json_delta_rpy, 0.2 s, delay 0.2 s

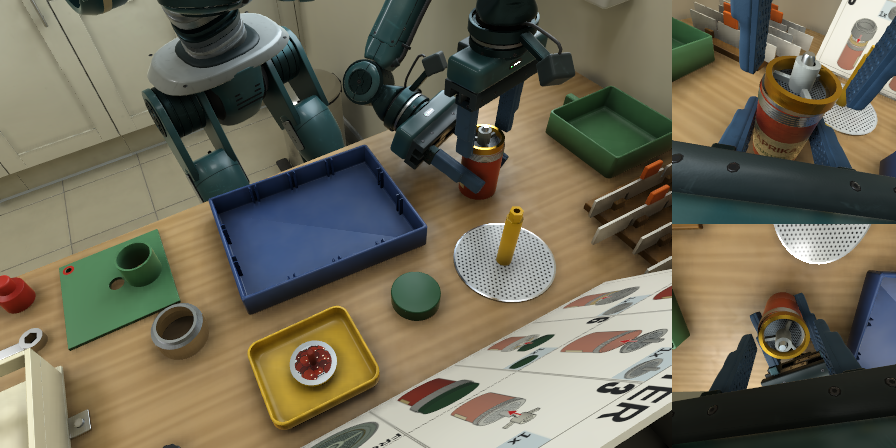R 557 47 98, 0 1 -100, -5 -100 -1, 62. L 565 51 38, 94 14 -30, 14 -99 -1, 50. Camera 833 -381 496, -55 37 -75, 64 76 -10

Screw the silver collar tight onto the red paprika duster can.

{"right": {"position": {"x": -2.3, "y": -6.4, "z": 18.7}}, "left": {"grip": 0.35}}
